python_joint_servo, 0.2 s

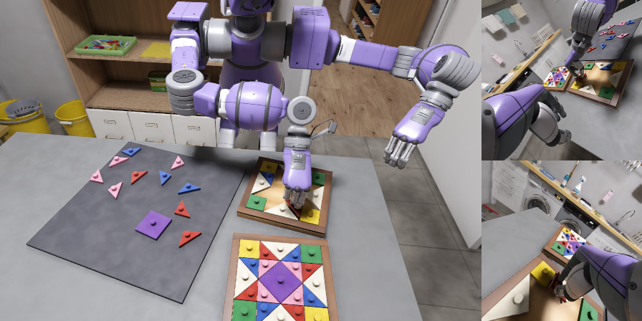R joints 117 -7 -91 79 49 -88 88, 534 174 55, 0 0 -100, 100 -1 0, 1, tips 15 36 124, 16 61 125, 6 44 66, -10 41 59. L joints 31 82 20 102 104 -78 -29, 446 404 151, 0 0 -100, -76 65 0, 25, tips 15 -27 124, 21 -67 125, 4 -67 125, -12 -67 122. Torso joints 366. Base. Camera 1040 86 638, -74 -8 -67, -11 99 1
right.servo_j([2.039, -0.125, -1.581, 1.384, 0.852, -1.531, 1.534])
right.gripper.move(0.001)
right.move_thumb(0.015, 0.036, 0.124)
right.move_index(0.016, 0.061, 0.125)
right.move_middle(0.006, 0.044, 0.066)
right.move_ring(-0.010, 0.041, 0.059)
left.servo_j([0.545, 1.426, 0.342, 1.788, 1.813, -1.368, -0.502])
left.gripper.move(0.025)
left.move_thumb(0.015, -0.027, 0.124)
left.move_index(0.021, -0.067, 0.125)
left.move_middle(0.004, -0.067, 0.125)
left.move_ring(-0.012, -0.067, 0.122)
torso.move(0.366)
base.move(0.000, 0.000, 0.000)

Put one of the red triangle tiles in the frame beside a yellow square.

right.servo_j([2.027, -0.131, -1.592, 1.393, 0.829, -1.546, 1.581])
right.gripper.move(0.000)
right.move_thumb(0.015, 0.043, 0.123)
right.move_index(0.017, 0.055, 0.124)
left.move_middle(0.004, -0.066, 0.125)
